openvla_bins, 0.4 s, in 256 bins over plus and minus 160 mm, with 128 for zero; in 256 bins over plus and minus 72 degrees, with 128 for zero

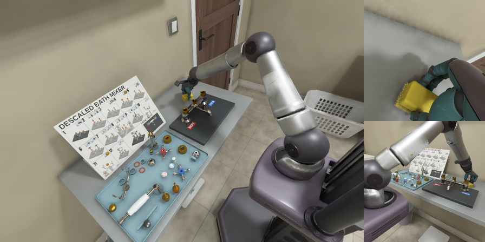R 35 -163 1089, 9 71 70, -39 -63 67, 33, tips 16 21 124, 24 69 125, 7 69 125, -10 43 56, -22 41 51. Base. Camera 1504, -9 -70 -71

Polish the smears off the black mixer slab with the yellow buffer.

128 128 128 128 128 128 50 128 121 133 128 133 130 128 132 131 128 128 128 128 128 128 128 128 128
